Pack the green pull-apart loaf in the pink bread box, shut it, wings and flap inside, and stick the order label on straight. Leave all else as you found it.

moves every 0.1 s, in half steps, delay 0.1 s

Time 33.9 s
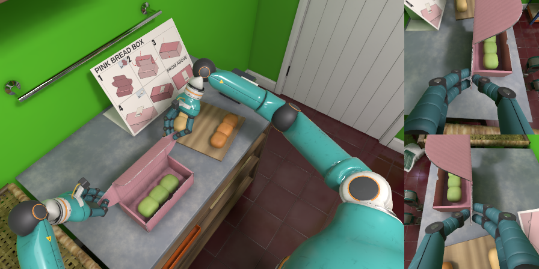C552 R476690396457579456422492562001t500490645i512509647m488507647e566673398 L430690337533579552578508438000t500509646i512492647m488492647e447670245

Rt500502499i500499499m500498499 Lt500492496i500506497m500506497
Rt500505497i500497498m500495498 Lt500492496i500506497
Rt500508496i500494497m500493497 Lt500492496i500507497
R502500499498502501500m500493497 L500500500500498500500
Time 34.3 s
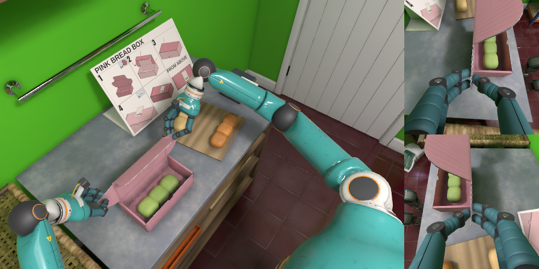C552 R476690396457579456422492562000t500491645i512508646m488506647e566673398 L430690337533579552578508438000t500508645i512493647m488493646e447670245

R505500496498516501500m500493497 L505500496502486499500
R509500493498528501500 L511500491502472499500
R513500487498532501500 L515500490502466499500
R512500486497534502500 L517502492503466498500
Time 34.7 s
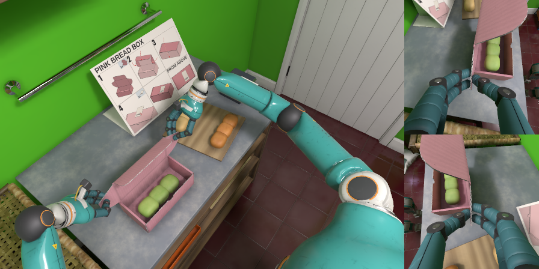C552 R477690395451578462431492572000t500491645i512507646m488506647e571675400 L431690336525578557586508450000t500508645i512493646m488493646e447671240

R509502485497536502500 L516502495503466498500
R508502484497534502500 L518502496503466498500
R508502484497534502500 L519502498503466498500t500493497m500507497
R505502483497534502500e521512501 L520502500502468496500
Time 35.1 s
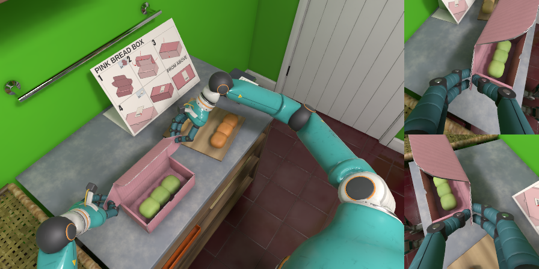C552 R479690392441577475453492588000t500492645i512507646m488506647e580678402 L434690335510577564597508475000t500507645i512493646m488492646e446673230

R502502483497534502500 L518502501502468496500
R501502482497534502500 L517502502503466498500
R501502482496534501500 L518502504503466498500
R501502482496532501500 L519504505502468499500
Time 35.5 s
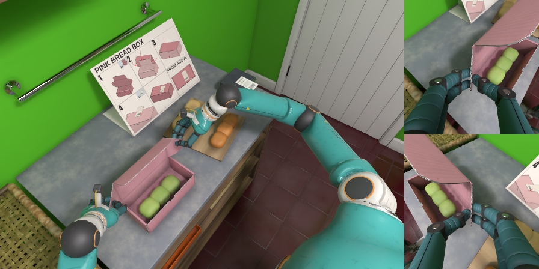C552 R480690389435575491478493597000t500492645i512507647m488505646e585679403 L437690334494575566600506501000t500507645i512493647m488493646e447673226

R498504478497532502500 L521504507502468499500
R496504475498532501500 L523504510500468497500
R492504473497530500500 L525506513500470497500
R489506470498526501500i500492497 L528506516502474499500
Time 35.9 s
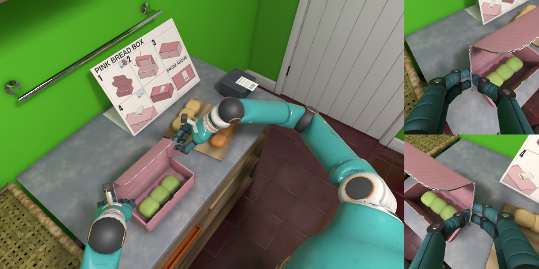C552 R480691385434575506503495600000t500491645i512509647m488505646e584680402 L441691336479575563596505526000t500508645i512492647m488494646e446673227

R491508469500522503500 L527510515503478500500i500509496m500504499
R495512471500518503500m500496498 L527514512503482500500
R501518472502512503500 L527520505502488503500m500502500
R506526475504506505500m500498499 L524526499504494505500
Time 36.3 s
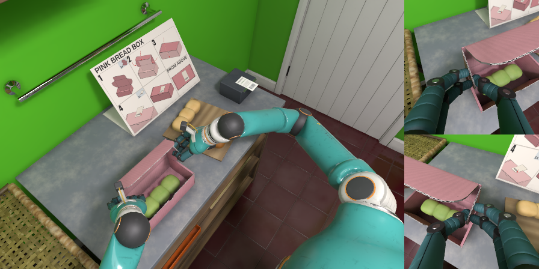C552 R480692380433572517521495598000t500491646i512512647m488503646e579681401 L447692337468572561591504542000t500508645i512488647m488495646e447675233

R508532478505502506500 L521532494505498506500
R512534483506500508500 L519536492506498511500
R512534486507500509500 L517536492507498512500
R510532490507502509500 L514534492507500509500
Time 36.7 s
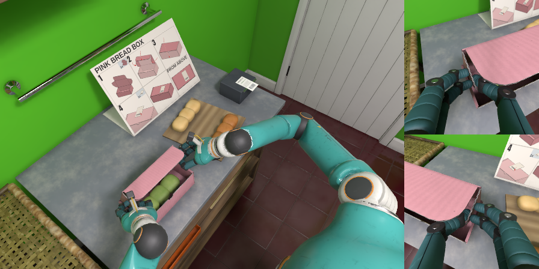C552 R483697376429566524525492597000t500491646i512512647m488504646e581686400 L451697335460566564588508547000t500508645i512488647m488495646e448679231

R505520493507500505500 L506522495504500505500
R499512496503498500500
hold
hold
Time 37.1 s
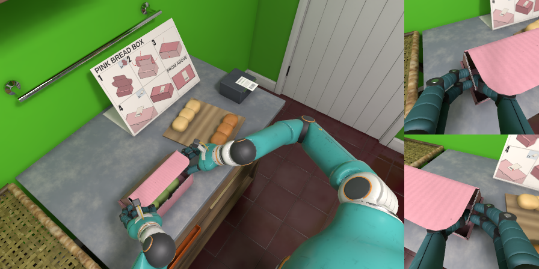C552 R484700375426562527527490596000t500491645i512512647m488504646e585690400 L452700334457562566587509548000t500508645i512489646m488495646e448683228

Ri500489496m500499500 Lt500494497i500508498m500501499
Rt500506497i500490496m500500501 Lt500498499i500503499
Rt500505498i500491497m500501501 Lt500501500i500499500m500499500
Rt500504498 Lt500502500i500498500m500498500
Rt500503499i500492498m500501500 Lt500503500i500497500m500496500
Ri500493498 Lt500504500i500497500m500495501
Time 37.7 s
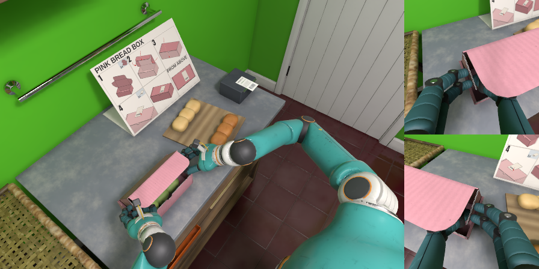C552 R484700375426562526526490596000t500491646i512511647m488505647e585690400 L452700334457563565587509548003t500510646i512486647m488494646e449683228

Lt500507500i500494500m500490501
R498502501i500494498 Li500494500
Rt500503499m500498499
Ri500495499 Li500497500
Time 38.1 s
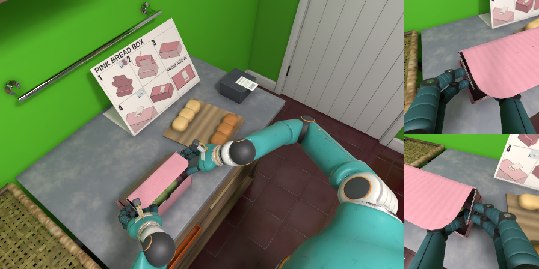C552 R484700375426563526526490596001t500490646i512511647m488505647e584690400 L452700334458563565588510547016t500516646i512480647m488486647e448683228

L502498499500502500500t500504500i500495499m500495500
Rm500499500 L514490486500510500500t500506500i500493499m500493500
Rt500503499 L523480471500518500500t500506500
L515476460500524500500i500501500
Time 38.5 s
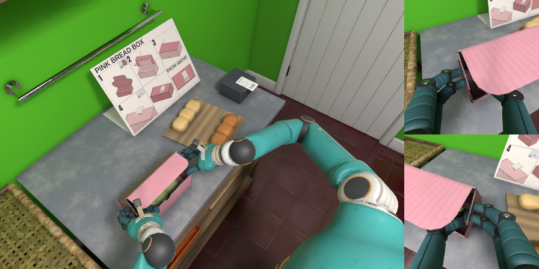C552 R484700375427563526526490596000t500490646i512510647m488505646e584690400 L453699333460563567589510545025t500520646i512475646m488481647e448682227

L498478456500526500500i500504501
Rm500499499 L476482450500528500500
L459484451499530498500t500505500i500498501m500495500
L458476462499532498500t500509500i500493500m500491500
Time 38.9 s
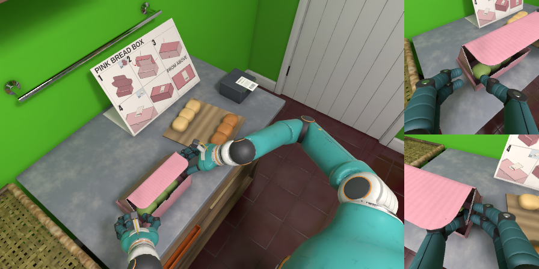C552 R484700375427563526526490596001t500490646i512510647m488504647e584690400 L453695323473563573596510526031t500524646i512475647m488477647e449673209

L464468477498532501500
L474464493498532501500
L482462504498534501500
L487460510497534502500
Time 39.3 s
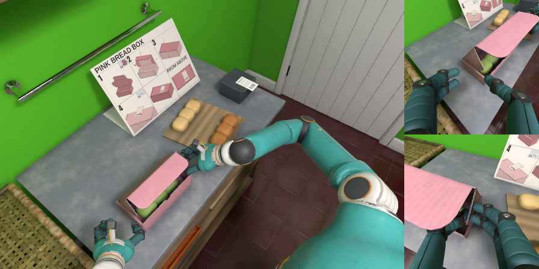C552 R484700375427563526526490596000t500490646i512510647m488504646e584690400 L446688318492564576599510502046t500532646i512469647m488469647e452663199

L491460515496534501500
L496462521496534501500
L500464526496534501500
L507468535496534501500
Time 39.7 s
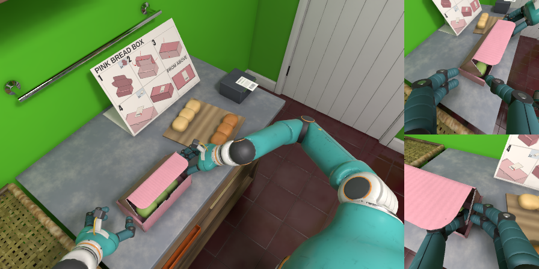C552 R484700375427563526526490596000t500490646i512510647m488504646e584690400 L445680321511566574596511476047t500533646i512469647m488468647e450664206

L513472543498534501500
Rt500503498m500501500 L524476553498534501500
Rm500499500 L530482561496534501500
L536490568496526501500
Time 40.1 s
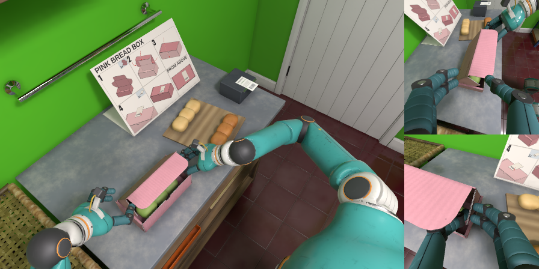C552 R484700375427563526526490596001t500490646i512510647m488504646e584690400 L448673330530567568587511451047t500533646i512469647m488468647e446665223

L541500572498518501500
L547510573
L547518573
L530514545e505496532
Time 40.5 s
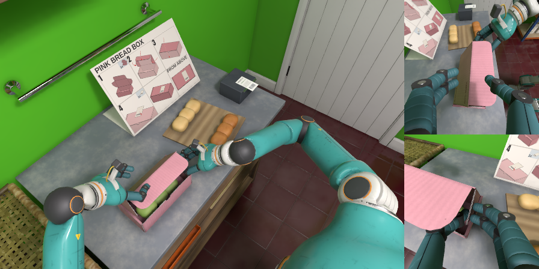C552 R484700375427563526526490596001t500489646i512510647m488504646e584690400 L458673345539569561578510438047t500533646i512469647m488468647e446665243

Rm500501500 Le501494507
L499498498
hold
hold
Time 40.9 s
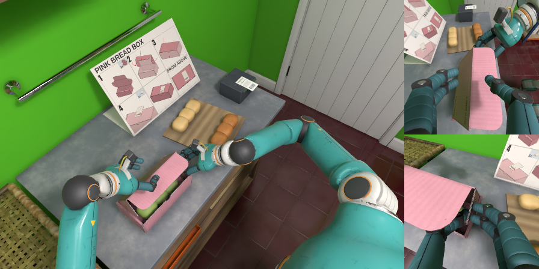C552 R484700375427563526526490596001t500489646i512510647m488504646e584690400 L462674351539569561578510439047t500533646i512469647m488468647e447665247

hold
hold
L498504501
Rt500507498i500494498m500497499 L503516508499502498500
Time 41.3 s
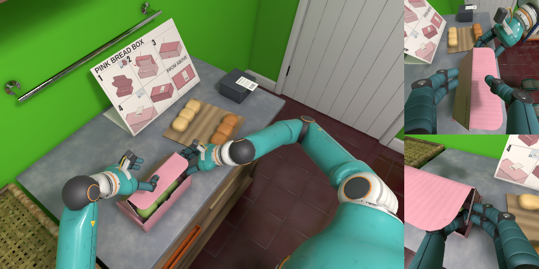C552 R484700375427563526526490596001t500489646i512510647m488505646e584690400 L462674351539569561578511439047t500533646i512469647m488468647e447665247

Rt500510496i500491496m500494498 L507530512498502497500
Ri500490496 L508538514498502497500
Rt500507497i500493497m500497499 L508536514498502497500
Rt500502499i500498499m500500499 L505522509
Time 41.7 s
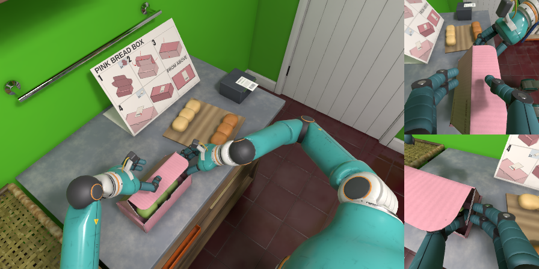C552 R484700375427563526526490596000t500490646i512509647m488503646e584690400 L463680353541569560578508437047t500533646i512469647m488468647e448668248

Rt500499500i500501500m500502500
Rt500498500i500503500m500503500
Rt500496500i500504500m500504500
Rt500495500i500505500m500505500
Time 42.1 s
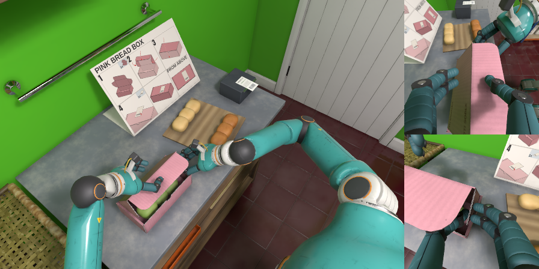C552 R484700375427563526526490596003t500488646i512511647m488505646e584690400 L464682354542569559577507437047t500533646i512469647m488468647e448669250

Rt500493500i500506500m500511501
Rt500496500i500504500
hold
hold
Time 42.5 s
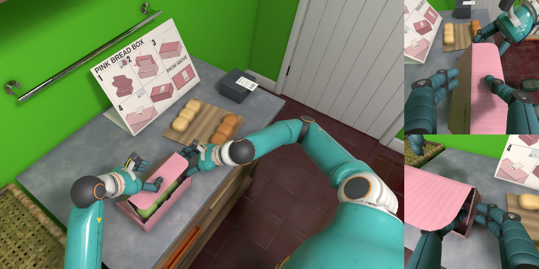C552 R484700375427563526526490596017t500482646i512517647m488515647e584690400 L464682354542569559577507437047t500533646i512469647m488468647e448669250

R503498498500498500500t500497500i500503500m500504500
R517488489500490500500t500489500i500511500m500512500
R535478483500482500500t500481500i500519500m500520500
R545476495500476500500t500475500i500525500m500526500
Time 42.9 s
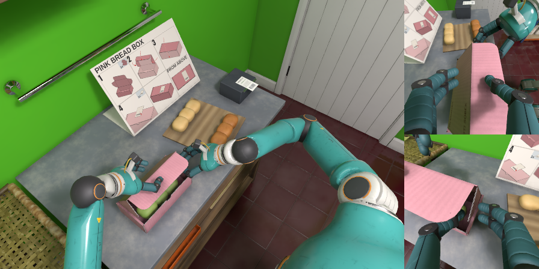C552 R486699374426563522521490597029t500476646i512523647m488522647e586689400 L463682354542569559577507437047t500533646i512469647m488468647e448669249

R547478514500472500500t500473500i500528500m500528500
R544484537500470500500t500473499i500529499m500528499
R538490549500468500500t500472499i500524499m500527499
R527496547498470501500t500478500i500523499m500520500
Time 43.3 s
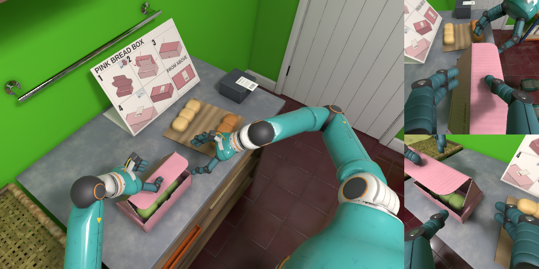C552 R496694378423563506500490599093t500444646i512555647m488554647e604680404 L464682354542569559577507437047t500533646i512469647m488468647e448669249

R514500537497472502500t500487500m500512500
R504506528497474502500t500494500m500508500
R497510522496476501500t500496499 Lt500501499
R495512519496476501500t500498499
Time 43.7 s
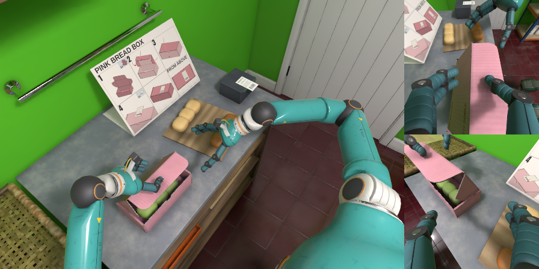C552 R499695385422562488479492597126t500426646i512574646m488573647e616674403 L464682354542569559577507437047t500533646i512469647m488468647e448669249

R494512515495476504500
R491514512495476504500 L502504499
R490514510497476502500 L502506499
R489514509497476502500 L500506500
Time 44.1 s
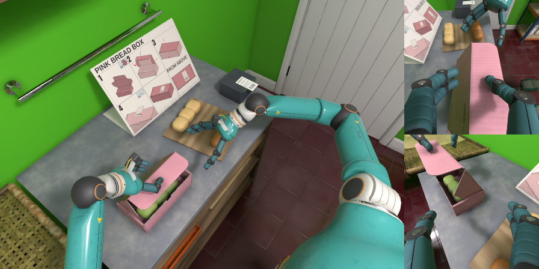C552 R497698388425560471461495592126t500425645i512574647m488574647e615678403 L464683354542569559577507437048t500533645i512469647m488468647e448669249

R488514507496476501500 L500506500t500500501
R487514506496478501500 L502508499
R485514504498480501500 L502508499
R483516501498480501500 L500506500
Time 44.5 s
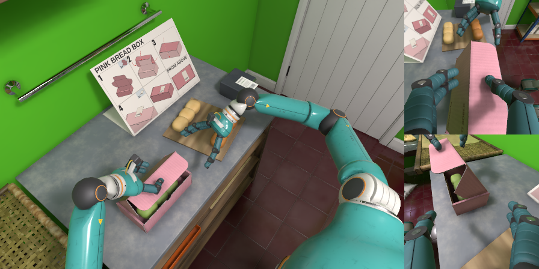C552 R495700389431558457446498584126t500425645i512574647m488574647e608684402 L464684354542569559577507437047t500533645i512469647m488468647e448670249

R483516498497480502500 L500506500
R482516496496482501500 L500508500
R481516495497484500500 L500508500
R479516493498482501500 L500508500
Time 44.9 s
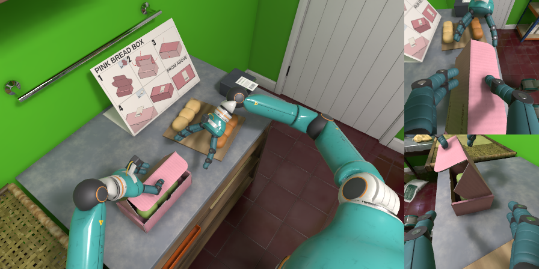C552 R491704388437556445434499575126t500425645i512574647m488574647e599689401 L464685354542569559577507437047t500533645i512469647m488468647e448671249

R479516493497482502500 L500506500
R479514493497482502500 L498506501
R479514493498484501500 L498506501
R486510496497490500500
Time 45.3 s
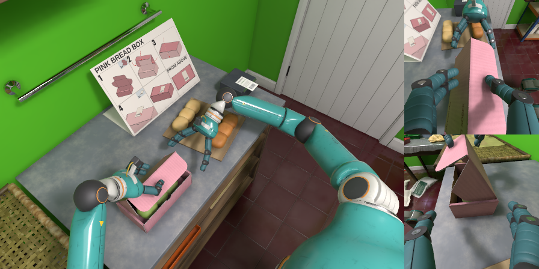C552 R487707386445553436424500565126t500425645i512574647m488574647e589691400 L464687354542569559577507437048t500533646i512469647m488468647e448672249

L500502500
hold
hold
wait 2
Re495514494
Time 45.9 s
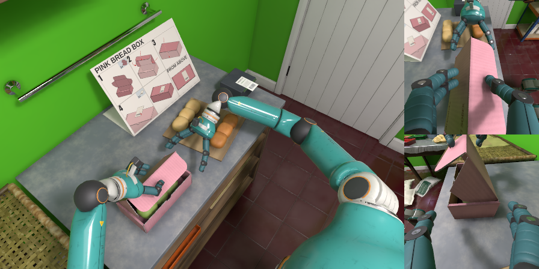C552 R486708386447553434422500563126t500425645i512574647m488574647e585692399 L464687354542569559577507437048t500533646i512469647m488468647e448672249

Re488530484
R500500500e482536481
Re481536479
Re480532478
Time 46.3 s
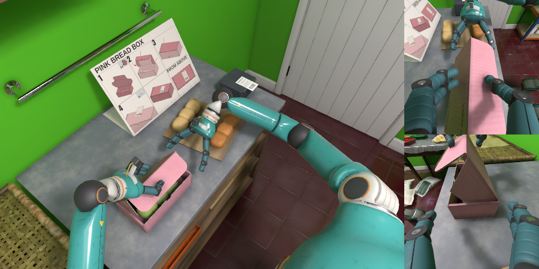C552 R486708386447553434422500563126t500425645i512574647m488574647e583697396 L464687354542569559577507437048t500533646i512469647m488468647e448672249

hold
Re494508492
hold
hold
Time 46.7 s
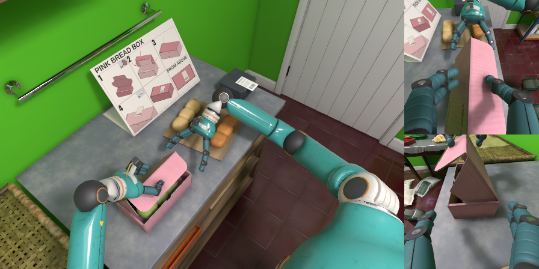C552 R486708386447553434422500563126t500425645i512574647m488574647e580701393 L464687354542569559577507437048t500533646i512469647m488468647e448672249

R480518480502498499500 L500504500500498500500
R460534462500496500500 L500506500
R459534458500496500500 L497506500500496500500
R471528467 L497506500
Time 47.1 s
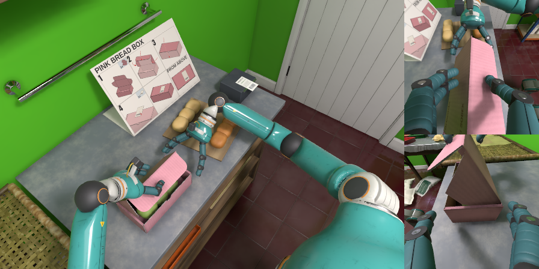C552 R482712382448553433421501561126t500425645i512574647m488574647e577703391 L464687354541569560578507438048t500533646i512469647m488468647e448672248

R485514481
hold
R500500500 Lt500499500
Rt500505500i500496500m500496500
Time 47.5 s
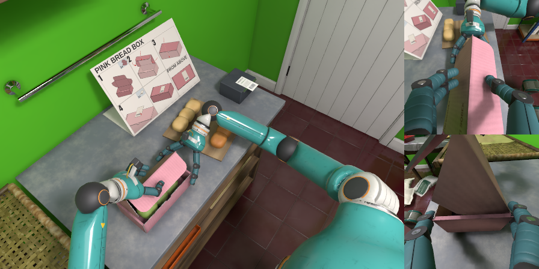C552 R478715377449553433421500561126t500425645i512574647m488574647e574704389 L463688354540569560579507439048t500534646i512469647m488468647e448672248

Rt500510500i500491500m500491500
Rt500504502i500497501m500497501
Rt500501500i500498500m500499500
Rt500502500i500496500m500502500
Rt500503499i500496499m500502499
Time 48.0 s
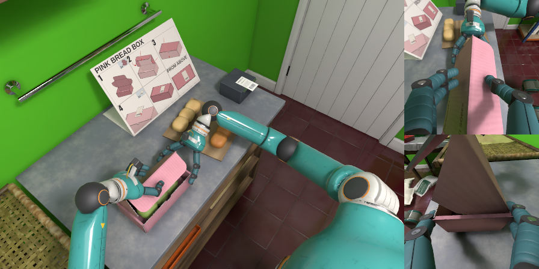C552 R478715377449553433421500561121t500431646i512568647m488569647e575704389 L463688354540569560579507439048t500533646i512469647m488468647e448672248

Rt500503499i500501499
Rt500500501i500499501m500499500
Rt500504502i500495502m500496501
Rt500507502i500492502m500493502
Rt500508502m500494502 L498502501t500495500i500504500m500504500
Rt500508502i500492502m500494502 L498514501502500503500t500496499i500503499m500503499
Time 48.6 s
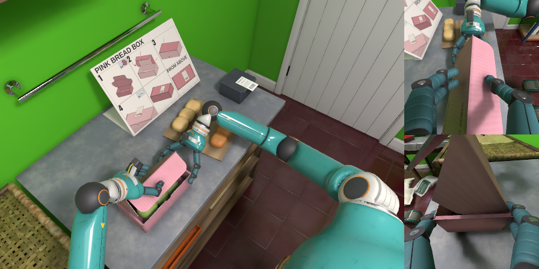C552 R478715377449553433421500561116t500434646i512567647m488568647e575704389 L463688354540569560579507439047t500533646i512469647m488468647e448672248

Rt500507501 L500526500505500509500t500493499i500506499m500506499
L502532499510500515500t500494499i500505499m500505499
Rm500494501 L505530496515500519500
L509528493517500522500t500501501i500499501m500499501
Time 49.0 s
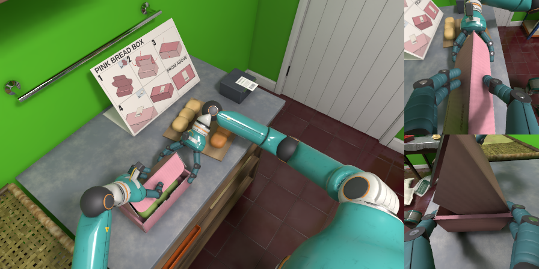C552 R478715377448553433421500561115t500436646i512567647m488568648e575704389 L463692354536569563578514439037t500528645i512473646m488473646e448675245

L511528491520500525500
L511526491520500525500
L513524490520500525500t500501500i500499500
L513524490520500525500
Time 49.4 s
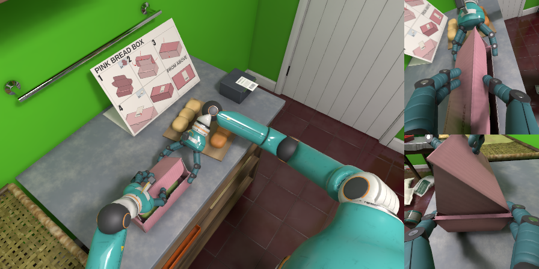C552 R478715377448553433421500561114t500436646i512567647m488567647e575705389 L465698353524565572574536443039t500529646i512473647m488472647e448679237

L513524490517500522500t500504500i500496500m500497499
L515518490505500506500t500506500i500494500m500494499
L519512488491500489500t500506500
L519508485488500484500t500505500m500497499
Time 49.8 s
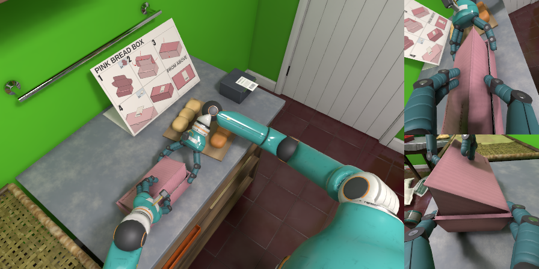C552 R478715377448553433421500561114t500436646i512567647m488567647e575705389 L468702351515560579568551448046t500532646i512470647m488467647e448683231

L520510484489502486500t500501500
L520514484490502487500t500499500m500505500
Rt500505502i500495501m500497501 L519516485491500489500t500498500m500508500
Rt500502500i500498500m500499500 L514518489494500492500m500509500
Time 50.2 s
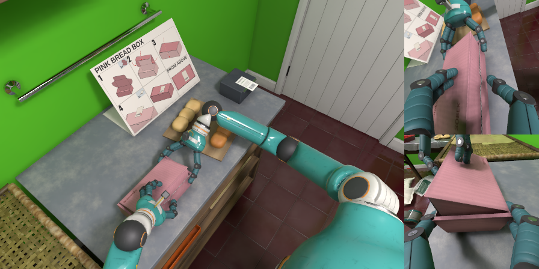C552 R478715377449553433420500561114t500435646i512566647m488567647e575704389 L472704347522564574573539444055t500536646i512467647m488460646e448682231

R498500501500502500500t500499500i500501500m500501500 L513522490495500494500m500509499
Rt500499500i500502500m500502500 L509520495m500509499
Rt500498500i500504500m500504500 L504514499m500509499
R500500500t500497501i500505500m500504500 L500506500
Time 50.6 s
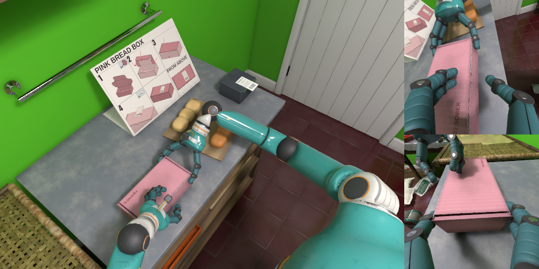C552 R478715377448553433421500561118t500432645i512567647m488568647e575705389 L475708345525565572574534443051t500535646i512467647m488466646e449684230

Rt500494501i500505500m500504500
Rt500494500
Ri500502500
R502498503m500501500 L500498500t500496500i500504500m500506500
